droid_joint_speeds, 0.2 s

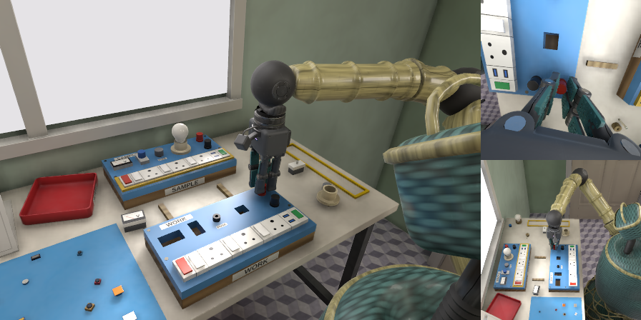R joints 128 26 91 114 -51 -92 -6, 480 62 78, 0 0 -100, 100 9 0, 16. Torso joints 223. Camera -81 334 509, 80 -30 -52, -32 -94 5

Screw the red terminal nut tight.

[0.39, -0.01, -0.43, 0.02, 0.20, 0.32, 1.77, 0.88, 0.006]
